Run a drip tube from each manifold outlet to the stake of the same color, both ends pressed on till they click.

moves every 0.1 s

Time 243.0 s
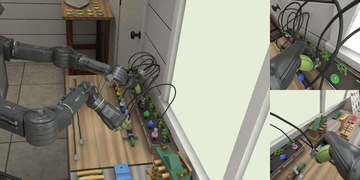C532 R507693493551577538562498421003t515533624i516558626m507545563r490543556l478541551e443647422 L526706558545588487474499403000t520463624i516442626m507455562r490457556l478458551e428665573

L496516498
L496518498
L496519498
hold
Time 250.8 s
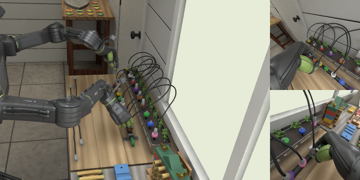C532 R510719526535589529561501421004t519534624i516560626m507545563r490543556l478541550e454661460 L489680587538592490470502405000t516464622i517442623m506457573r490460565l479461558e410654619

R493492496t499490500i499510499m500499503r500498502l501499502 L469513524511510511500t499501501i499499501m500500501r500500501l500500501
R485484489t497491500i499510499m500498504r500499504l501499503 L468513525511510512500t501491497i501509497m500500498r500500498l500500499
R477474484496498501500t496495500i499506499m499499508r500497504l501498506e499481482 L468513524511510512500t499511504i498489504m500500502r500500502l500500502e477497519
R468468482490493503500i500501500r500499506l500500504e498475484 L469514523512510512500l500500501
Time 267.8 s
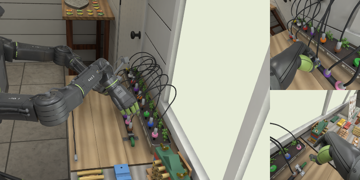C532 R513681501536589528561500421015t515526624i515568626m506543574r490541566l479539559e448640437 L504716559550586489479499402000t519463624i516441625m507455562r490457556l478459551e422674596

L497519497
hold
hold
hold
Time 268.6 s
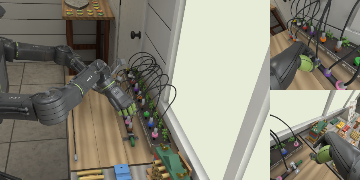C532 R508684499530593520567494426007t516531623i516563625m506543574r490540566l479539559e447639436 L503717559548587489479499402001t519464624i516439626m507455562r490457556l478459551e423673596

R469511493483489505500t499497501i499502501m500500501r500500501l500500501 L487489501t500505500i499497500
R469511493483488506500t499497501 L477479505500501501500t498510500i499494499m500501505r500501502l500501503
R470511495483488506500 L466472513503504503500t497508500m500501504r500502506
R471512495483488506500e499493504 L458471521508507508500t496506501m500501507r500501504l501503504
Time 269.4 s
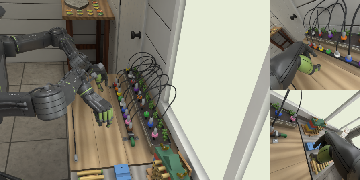C532 R484695493514597481589479460010t515528625i515564626m506543575r490540566l479539560e446635437 L477702574529596500460512409016t515475625i515432625m506457572r490461563l478461558e412655617

R478511496483488506500e500488515 L454485534518516519500m500500502r500500502e471452521
R479512496483489506500e502495515 L455489533518516519500l501500501e471460517
R479513497483489506500e503499516 L459498530518516520500r500499501e476471513
R480513497483488506500 L463506527518516520500r500499501e481484510
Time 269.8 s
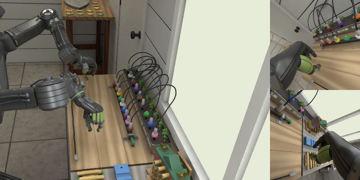C532 R474701490511590459596480482010t515528625i515564626m506543575r490540566l479539560e447632444 L458697590506597523435521427015t515475625i515432625m506457574r490461566l479461559e400637625

R480513496483488506500 L465513524518517520500e486495508
R480513496483488505500e502495522 L466516522519517520500e489499508
R479513496483488505500e500491527 L467518522519517519500e491501507
R479512496484489506500e500495527 L467518522518516519500e491503507
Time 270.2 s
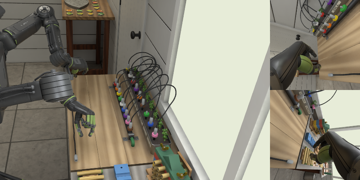C532 R466706488513578439599487504010t515528625i515564626m506543575r490540566l479539560e448630453 L442703602488585551414517452015t515475625i515432625m506457574r490460566l479461559e394636629

R481512496485490505500 L469516521517515518500e492508507
R483511496486491505500 L473514518515513515500
R487508496489493504500 L479511513511510512500
R491505497493495502500 L485507508508507508500
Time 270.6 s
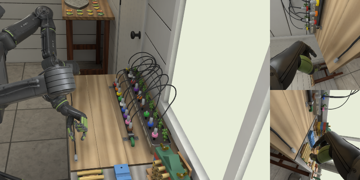C532 R458711486518563425598498522010t515528625i515564626m506543575r490540566l479539560e449631462 L429710613483565574403503476015t515475625i515432625m506457574r490460566l479461559e391639633

R496502498497498501500 L492503503504503504500
L497501500501501501500
hold
hold
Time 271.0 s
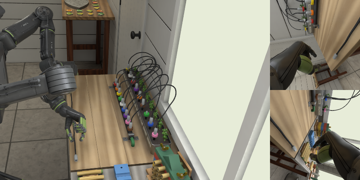C532 R457712486519561423597500524010t515528625i515564626m506543575r490540566l479539560e449632463 L427711614484562577402500479015t515475625i515432625m506457574r490460566l479461559e391639633

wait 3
R499500498 L500499498
hold
hold
R499499499
hold
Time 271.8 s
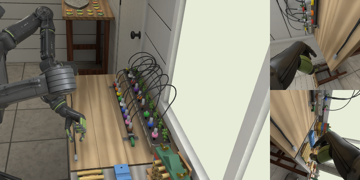C532 R457712486519561423597500524010t515528625i515564626m506543575r490540566l479539560e449632463 L428711614484562577402500479015t515475625i515432625m506457574r490460566l479461559e391639633

R499504498 L499504499t500496499i500502500
R499513497 L499513500t501484496i502513497m500499498r500500498l500500499
R500522496500499500500 L500522501t500495499i500502500m500499500r499500500l500499500
R500528495 L500528501t501486496i501513496m500500498r500500498l500500499
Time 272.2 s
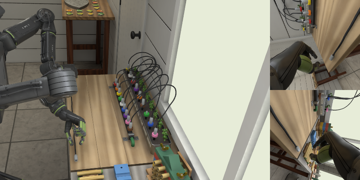C532 R457717485519561423597500524010t515528625i515564626m506543575r490540566l479539560e451636464 L428717614484562577402500479002t516465622i517439624m506456573r490460565l479461559e393643632

R499529495 L500529500t499506502i498495502m500500501r500500501l500500501e514517494
R499526496 L499526500t500496499i500506499m500500499r500500499l500500499
R499520498e502514509 L499520499t499509502i499493502m500500502r500500501l500500501
R499513499e501509508 L499514499m500500501e502513500
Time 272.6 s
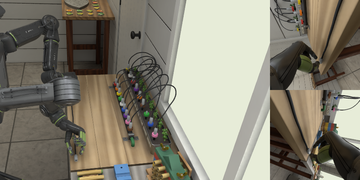C532 R457729484519561423597500524010t515528625i515564626m506543575r490540566l479539560e453644467 L428728615484562577402500479001t516464623i516441624m506456573r490460565l479461559e398650630

R499508499 L499508500e499514501
R500506499 L499505500t500503501e497511503
R500504499 L499503499e497508503
R499503499 L499503499
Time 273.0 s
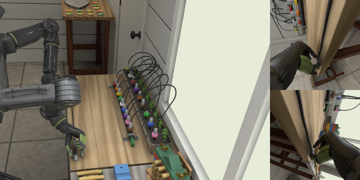C532 R457732484519562424597500524010t515528625i515564626m506543575r490540566l479539560e453647468 L428732615484562577402500479010t515471624i515436625m506456574r490460566l478461560e397655631

R499502499 L499502499
hold
hold
hold
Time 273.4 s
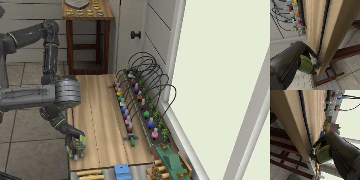C532 R457733484519562424597500524011t514528625i515564626m506543575r490540566l479539560e453647468 L428732615484562577402501479010t514471624i515436625m506456574r490460566l478461560e397655631

Rt501506500i501495500 Lt501494500i500503500
L499499499
Rt501506500i501494500 Li500504500
R499500499t500506500i500493500 Lt501495500i501505500
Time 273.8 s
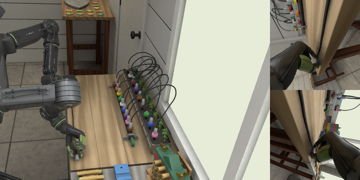C532 R457733484519562424597500524005t515533625i516561626m506543575r490540566l479539560e453647468 L428732615484562577402500479005t514467624i515437625m506456574r490460566l479461560e397655631

Rt500501499i500496499 Lt501495500
Rt501508497i501491497m500500499r500500499l500500499 Lt500499499i500502499
Rt502515495i503485494m500500497r500500497l500500497 Lt501493497i501508497m500500499r500500499l500500499
Rt502520493i503481492 Lt502486495i503515495m500500497r500500497l501500497
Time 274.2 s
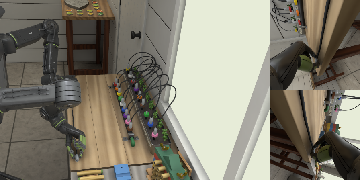C532 R457733484519562424597500524002t515534624i516559626m506544574r490540565l479540559e453647468 L428732615484562577402500479003t515465624i515439625m506456574r490460566l478461560e397655631

R499498499m500500497r500500497l501500497 L500498499500499500500t502489497i502511497
R499486501503502499500t502519493i503481492m500500497r500500497l501501498 L500487498498498498500t501489497i502511497m500500497r500500497l501499497
R501472505507504497500t502517494i503485494m500500497l501501498 L501475496496497496500t501488496i502513496m500500497r500500497l501500497
R507461511514508495500t501511497i502490497m500500497r500500497l500500498 L507464494491493491500t501493498i501507498m500500497r500500497l500500498
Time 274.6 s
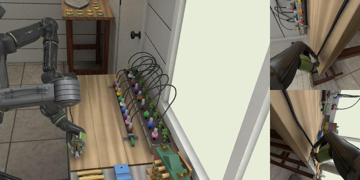C532 R457727485518565426598497522001t515535624i516558625m506544570r490540561l479540556e452643466 L428727614483564575403502476002t515464624i516440625m506456570r490460562l479460556e395653633

R515458517521511493500t501509498i501492498m500500497l500500498 L515459493487490486500m500500497r500500497l500500498e481480509
R522461521525513492500m500500497r500501497l500500498 L521462494485488483500m500500497r500500497l500500498e484483506
R525467522526514492500i501491497m500500497l500501498 L523469494484487483500m500500497l500499498
R525470522526515491500t501509497m500500497r500501498l500501498 L524473495484487483500
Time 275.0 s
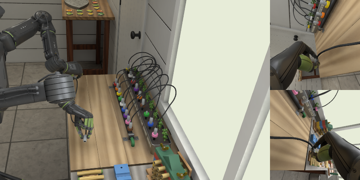C532 R466712494515585449598482499002t515534625i516559626m506544566r490541558l479541553e450634455 L436713610489583555411516458002t515465624i516440625m507456566r491460559l479460553e388646636

R525470522526514491500e496492486 L524474495484488483500m500500497r500499499l500499499
R525470521525514491500m500501498r499501499l500501499e497494489 L523474495484488482500
R524470521525514491500e498496491 L522474495484487482500
R523472521526514491500t501512496i502489496r499501499e499499494 L522474495484487483500m500499499r499499499l500499499
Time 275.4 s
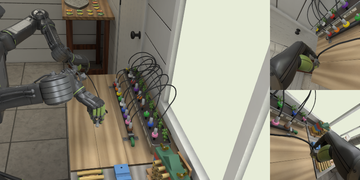C532 R476701504518595476593475473003t515534624i516559626m506545564r490542557l478542552e448632450 L446704608501594535423523440002t515465624i516440625m507456564r491459558l478459552e384645638

R524472521526514491500t501513496i502488496m500500499r500501499e499499496 L523474495484488483500
R524472521525514491500t501515495i502486495 L523475494484488482500
R525473522525514491500t502517494i503484494 L522475494484488482500t500491497i501508497r500498499
R529480524525513491500t501519493i503482493 L522476494484488483500t500492498i501507498
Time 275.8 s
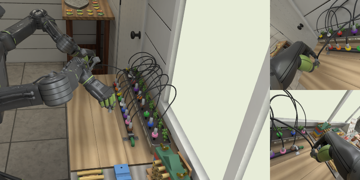C532 R489688516531594511579481442002t515535624i516558626m507545563r490542556l478542551e448632449 L458692604524597509445521419003t516465624i516440625m507455563r490458557l478458551e384644638

R534488526524512492500i503481493 L522477494484488483500e505498497
R540501526520511493500 L525482491484488482500t500492497i501508497e509499495
R545513525515509494500t502519493 L529488488484488482500t500493498i501508498
R546521525512507495500e507525530 L534501485485488484500t500492497i501508497
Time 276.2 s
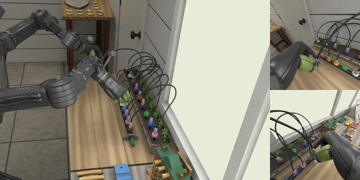C532 R507687529544584532566493426002t515535624i516558626m507545563r490543556l478542551e451639457 L470684599547588492465510407003t516465624i516440625m507455563r490457556l478458551e388645636

R545522525511505495500e505524532 L537511483486489485500t500493498i501507498
R539523524508504496500e502524534 L533521487490492489500t500491497i501509497
R532522522504502498500e499522535 L525527493494496493500t500489497i501511497
R522517518 L515524498t501487496i502512496
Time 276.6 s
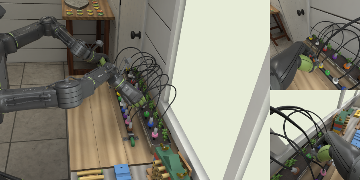C532 R525697539550578539561500421002t515535624i516558626m507545563r490543556l478542551e453649472 L486692594561578485478499402002t515465624i516440625m507455563r490457556l478458551e398651631

R513512513500500499500 L508517501t501485495i502514495
R505506506 L503508501t500487496i502512496
Rt502516495i503483494l500500499 L500502499t500493498i501507498m500500499
Rt501511497i502489496r500501499
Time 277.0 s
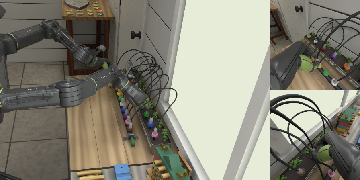C532 R529701543550577539561500421002t515535624i516558626m507545563r490543556l478542551e452653477 L488697594562577485478499402002t515465624i516440625m507455563r490457556l478458551e399654630

Rt501509498i502491497
Ri502490497 L499499499500499500500
Rt501510497
Rr500500501 L499498499
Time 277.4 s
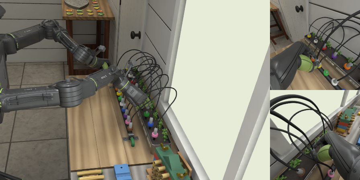C532 R529701543550577539561500421003t515534625i516559626m507545563r490543555l478542550e452653477 L488697594562577485479498402002t515465624i516440625m507455562r490457556l478458551e399654630

hold
hold
hold
hold
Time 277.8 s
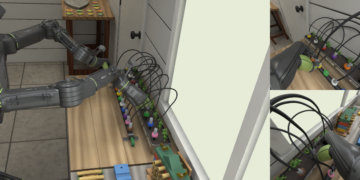C532 R529701543550577538561500421003t515534625i516559626m507545563r490543556l478542550e452653477 L488697594562577485479498402002t515465624i516440625m507455562r490457556l478458551e399654630

hold
hold
hold
R498502498501500501500t501512497i501488496l501500501
R497505497501500502500t502517494i503483493
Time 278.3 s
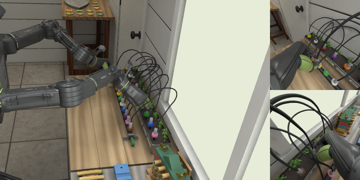C532 R529701543550578539561500421002t515534625i516559626m507545563r490543556l478542551e452653477 L488697594562577485479498402002t515465624i516440625m507455562r490457556l478458551e399654630

R498506497501500502500t502518494i503482493
R499505498501500502500t502518494i503482493
R499505498
R499504498
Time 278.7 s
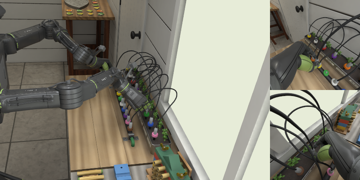C532 R528704543548579540561503421002t515535625i517558626m507545563r490543556l478542551e453654477 L488697594562577485479498402002t515465624i516440625m507455562r490457556l478458551e399654630

R499503499
R500503499
hold
hold
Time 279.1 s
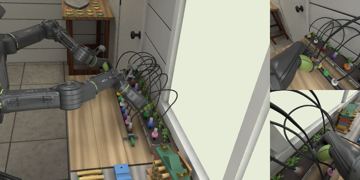C532 R529706543548578540561503421002t515535625i517558626m507545563r490543556l478542551e453655477 L488697594562577485479498402002t515465624i516440625m507455562r490457556l478458551e399654630

hold
hold
R499499498
hold
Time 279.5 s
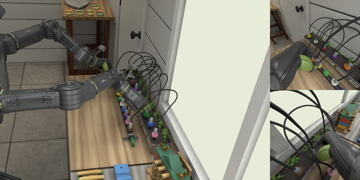C532 R528706543547578540561503421002t515535625i517558626m507545563r490543556l478542551e453655477 L488697594562577485479498402002t515465624i516440625m507455562r490457556l478458551e399654630

R499499498
hold
hold
R499500498
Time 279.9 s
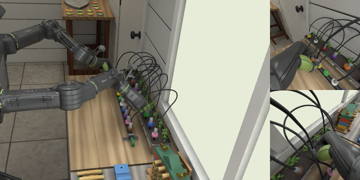C532 R528706543548578540561503421002t515535625i517558626m507545563r490543556l478542551e453655477 L488697594562577485479498402002t515465624i516440625m507455562r490457556l478458551e399654630

R499501498
hold
hold
R500500498t502522492i503479491r500500499
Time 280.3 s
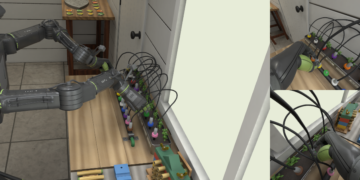C532 R528706543548578540561503421002t516535625i517558626m507545563r490543556l478542551e453655477 L488697594562577485479498402002t515465624i516440625m507455562r490457556l478458551e399654630

Rt502526490i503475489
Rt503529487i504472486
Rt503532485i505469484
Rt504535483i506466482
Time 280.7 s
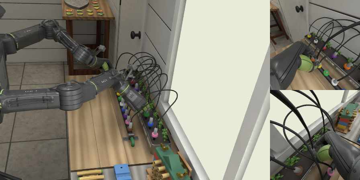C532 R528706543548578540561503421001t516535624i517558626m507545563r490543556l478542551e453656477 L488697594562577485479498402002t515465624i516440625m507455562r490457556l478458551e399654630

Rt504536481i506465480
Ri507465480
Rt504536482
hold
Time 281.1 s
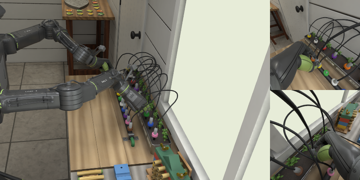C532 R528706543548578540561503421001t516536624i516558626m507545563r490543556l478542551e453656476 L488697594562577485479498402002t515465624i516440625m507455562r490457556l478458551e399654630

hold
hold
hold
hold
R500499499496500504500
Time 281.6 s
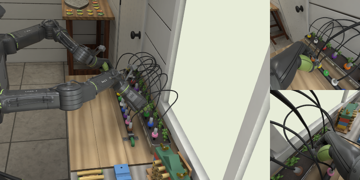C532 R528706543548578540561503421001t516536624i516558626m507545563r490543556l478542551e453656476 L488697594562577485479498402002t515465624i516440625m507455562r490457556l478458551e399654630

R501499500493500508500
R501498501491500510500
R500499501492500509500
R498503500495500506500
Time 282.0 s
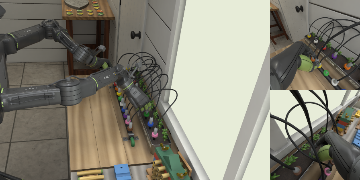C532 R529707543537588530561502421001t517536624i516558626m507545563r490543556l478542551e451656485 L488697594562577485479498402002t515465624i516440625m507455562r490457556l478458551e399654630

R497507499
R497510498
R497512499
R497511499
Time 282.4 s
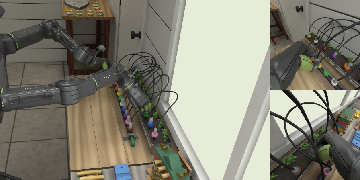C532 R529708543536589529561502420000t520536624i516557626m507545563r490543556l478542551e450657486 L488697594562577485479499402002t515465624i516440625m507455562r490457556l478458551e399654630

R497510500
hold
hold
hold
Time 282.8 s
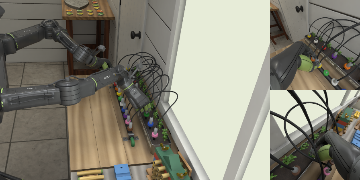C532 R529708542536589529561501420000t521536624i516557625m507545563r490543556l478542551e450657486 L488697594562577485479498402002t515465624i516440625m507455562r490457556l478458551e399654630

hold
R497513500
R497516500
R496517500
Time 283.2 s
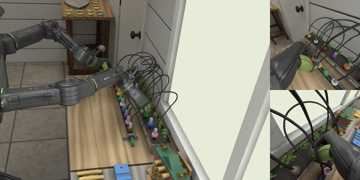C532 R529709542536589529561501420000t522536624i516557625m507545563r490543556l478542551e450658486 L488697594562577485479498402002t515465624i516440625m507455562r490457556l478458551e399654630

R497516501
hold
hold
hold
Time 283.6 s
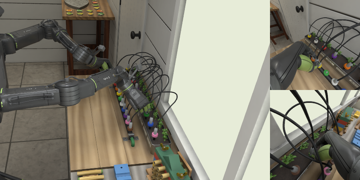C532 R528709542537588529561501420000t522536624i516557625m507545563r490543556l478542551e450658487 L488697594562577485479499402002t515465624i516440625m507455562r490457556l478458551e399654630

R498507500t498534484i506468483r499500500 L504502496
R499499500t495519492i503483492m500501503r500498504l500498502 L507504493
R499498500t493499499i500502499m500497506r500496505l501498506 L509506490499500500500
R497498499t493491500i499511500m500499510r500498508l501498507 L510507488
